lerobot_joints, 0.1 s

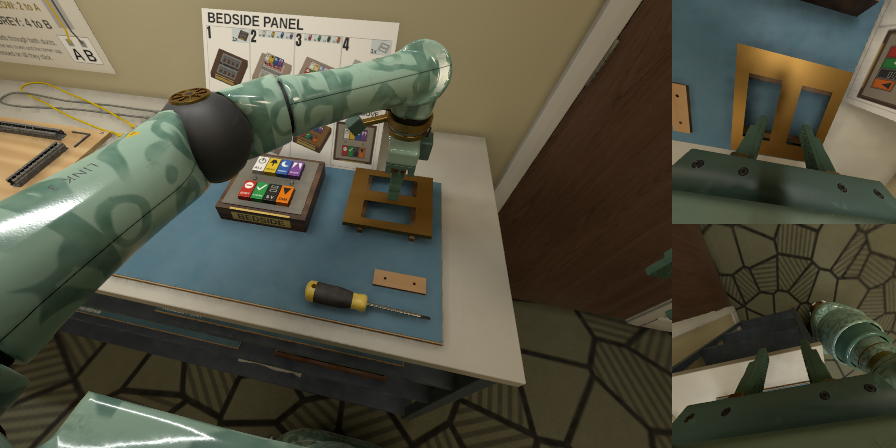R joints 97 76 -78 128 -126 122 101, 378 -330 165, 0 0 -100, -100 1 0, 44. L joints 91 -2 -84 52 115 -110 -1, 582 -11 74, 1 0 -100, 100 -1 1, 47. Torso joints 295. Base. Head 12 52. Camera 157 15 473, 60 13 -79, 21 -98 0
{"right_j1.pos": 97.4, "right_j2.pos": 76.1, "right_j3.pos": -77.7, "right_j4.pos": 127.8, "right_j5.pos": -125.8, "right_j6.pos": 121.8, "right_j7.pos": 101.0, "right_grip.pos": 40, "left_j1.pos": 91.3, "left_j2.pos": -1.8, "left_j3.pos": -83.6, "left_j4.pos": 52.3, "left_j5.pos": 114.7, "left_j6.pos": -109.8, "left_j7.pos": -1.3, "left_grip.pos": 42, "t1.pos": 295.2, "forward.pos": 0.0, "left.pos": 0.0, "turn_left.pos": 0.0, "pan.pos": 11.9, "tilt.pos": 52.0}

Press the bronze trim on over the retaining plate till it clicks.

{"right_j1.pos": 97.4, "right_j2.pos": 75.9, "right_j3.pos": -77.8, "right_j4.pos": 127.8, "right_j5.pos": -125.9, "right_j6.pos": 121.9, "right_j7.pos": 101.1, "right_grip.pos": 40, "left_j1.pos": 90.6, "left_j2.pos": -1.8, "left_j3.pos": -83.7, "left_j4.pos": 52.0, "left_j5.pos": 113.8, "left_j6.pos": -109.0, "left_j7.pos": -2.0, "left_grip.pos": 42, "t1.pos": 295.2, "forward.pos": 0.0, "left.pos": -0.2, "turn_left.pos": 0.0, "pan.pos": 11.9, "tilt.pos": 52.0}
